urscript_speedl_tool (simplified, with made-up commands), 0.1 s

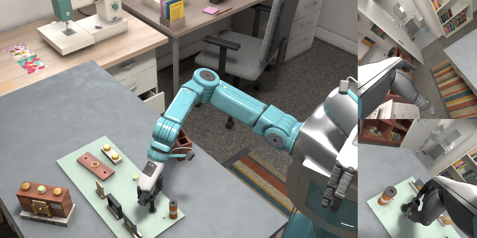R -90 978 740, 0 100 0, -60 0 -80, 10, tips 18 29 107, 18 63 108, 6 43 71. L 314 609 494, 0 100 0, 60 0 80, 96, tips 15 12 123, 21 -106 124, 4 -106 125. Base. Camera 1048, 0 66 75, 100 1 0

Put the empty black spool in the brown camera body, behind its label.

right: speedl(in_tool([0.000, 0.000, -0.060, 0.00, 0.00, 0.00]), a=5)
right: rq_move(255)
right: set_thumb([0.000, 0.000, 0.000])
right: set_index([0.000, 0.000, 0.000])
right: set_middle([0.000, 0.000, 0.000])
left: speedl(in_tool([0.000, 0.000, 0.000, 0.00, 0.00, 0.00]), a=5)
left: rq_move(0)
left: set_thumb([0.000, 0.000, 0.000])
left: set_index([0.000, 0.000, 0.000])
left: set_middle([0.000, 0.000, 0.000])
set_base([0.000, 0.000, 0.00])
